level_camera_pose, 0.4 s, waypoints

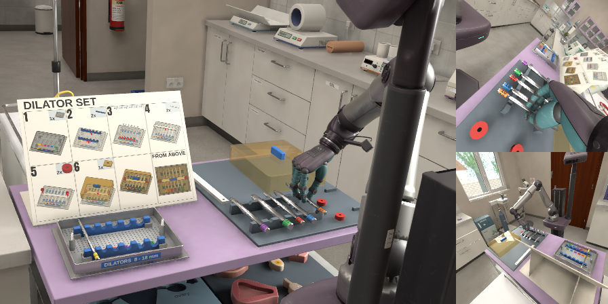R 256 625 1327, -6 100 -3, -87 -7 -48, 5, tips 15 37 124, 24 57 126, 6 57 125, -10 40 61, -21 40 55. Base. Camera 679, 3 36 93, 100 -8 0
R564656582494600497413493452005t500500500i500500500m500500500r500500500l500500500 B500500500

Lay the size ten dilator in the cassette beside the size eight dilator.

R547647574492600496412491453000t502515495i499492497m500493497r500501497l500501498
